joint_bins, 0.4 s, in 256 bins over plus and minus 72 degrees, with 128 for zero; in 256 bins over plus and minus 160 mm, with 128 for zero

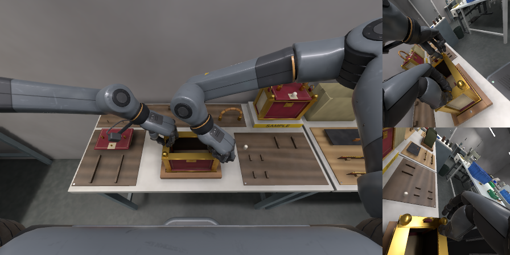R joints 93 42 -101 105 -74 99 16, 353 -90 932, -2 0 -100, -49 -87 1, 24, tips 17 26 123, 25 67 125, 6 67 125, -13 40 67. L joints 90 78 -114 120 -49 29 112, 393 87 927, 0 0 -100, 0 100 0, 0, tips 17 -37 123, 24 -52 124, 6 -53 124, -14 -43 56. Torso joints 663. Base. Head 0 55. Camera 121 0 1407, 57 0 -82, 0 -100 0

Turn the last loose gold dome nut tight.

141 127 124 154 92 123 79 64 128 128 128 128 128 128 128 128 128 128 128 128 128 128 128 128 128 128 128 0 128 128 128 128 128 128 128 128 128 128 128 128 127 128 128 128 128 128
